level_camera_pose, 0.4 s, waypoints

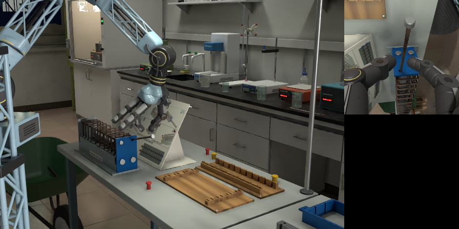R -98 415 1587, -23 97 12, -84 -14 -53, 18, tips 0 -22 176, 30 124 158, 0 20 178, -30 125 157. Base. Camera 621, 0 23 97, 100 0 0
R475604647477597512416486447018t500500500i500500500m500500500r500500500 B500500500

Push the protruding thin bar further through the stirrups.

R489599630478597511415486449019t500499499i500501500r500499501
